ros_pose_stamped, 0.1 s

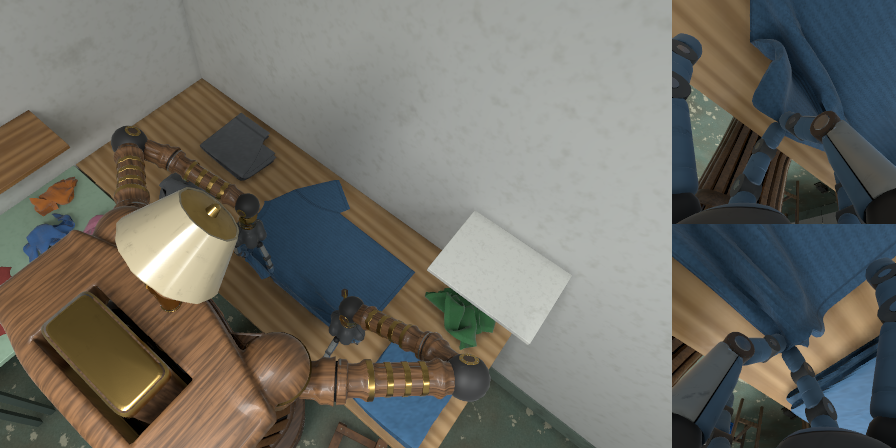R 401 -237 894, 0 0 -100, 0 -100 0, 0, tips 0 -10 179, 115 0 177, 1 10 179, -116 0 177. L 405 241 939, -14 0 -99, 99 0 -14, 0, tips 0 7 178, 116 0 177, 0 -11 179, -116 0 177. Base. Camera -34 -431 2520, 41 27 -87, 63 -77 6
right_pose: {position: {x: 0.4015, y: -0.2374, z: 0.8937}, orientation: {x: 1.000, y: 0.000, z: -0.001, w: 0.002}}
right_gripper: {position: 0.0000}
right_thumb: {thumb_x: 0.0000, thumb_y: -0.0097, thumb_z: 0.1786}
right_index: {index_x: 0.1153, index_y: 0.0000, index_z: 0.1770}
right_middle: {middle_x: 0.0007, middle_y: 0.0096, middle_z: 0.1788}
right_ring: {ring_x: -0.1157, ring_y: 0.0000, ring_z: 0.1768}
left_pose: {position: {x: 0.4054, y: 0.2413, z: 0.9389}, orientation: {x: -0.706, y: -0.705, z: 0.048, w: 0.048}}
left_gripper: {position: 0.0000}
left_thumb: {thumb_x: 0.0000, thumb_y: 0.0069, thumb_z: 0.1784}
left_index: {index_x: 0.1156, index_y: 0.0000, index_z: 0.1771}
left_middle: {middle_x: 0.0003, middle_y: -0.0111, middle_z: 0.1787}
left_ring: {ring_x: -0.1160, ring_y: 0.0000, ring_z: 0.1765}
base: {forward: 0.0000, left: 0.0000, turn_left: 0.000}

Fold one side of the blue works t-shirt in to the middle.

right_pose: {position: {x: 0.3863, y: -0.2358, z: 0.8842}, orientation: {x: 1.000, y: 0.000, z: -0.002, w: 0.002}}
right_thumb: {thumb_x: 0.0000, thumb_y: 0.0205, thumb_z: 0.1559}
right_index: {index_x: 0.1156, index_y: 0.0000, index_z: 0.1771}
right_middle: {middle_x: -0.0004, middle_y: -0.0312, middle_z: 0.1431}
left_pose: {position: {x: 0.3836, y: 0.2422, z: 0.9244}, orientation: {x: -0.706, y: -0.706, z: 0.036, w: 0.038}}
left_thumb: {thumb_x: 0.0000, thumb_y: -0.0230, thumb_z: 0.1553}
left_index: {index_x: 0.1162, index_y: 0.0000, index_z: 0.1763}
left_middle: {middle_x: 0.0002, middle_y: 0.0304, middle_z: 0.1432}
left_ring: {ring_x: -0.1164, ring_y: 0.0000, ring_z: 0.1761}
base: {forward: 0.0000, left: 0.0002, turn_left: 0.000}
